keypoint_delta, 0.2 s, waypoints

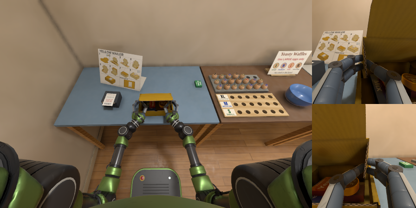R 100 662 480, -6 -14 99, 100 -6 5, 0, tips 0 -3 141, 12 13 144, -12 11 144. L -110 657 478, 4 -15 99, 100 7 -3, 0, tips 0 7 142, 12 -8 143, -12 -6 144. Base. Camera 1592, 0 82 57, 100 0 0

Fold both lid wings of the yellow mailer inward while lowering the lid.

R502511500499494499499494499t500518488i500477490m500490495 L497513500502496498503496498t500482490i500518492m500516491 B500500500
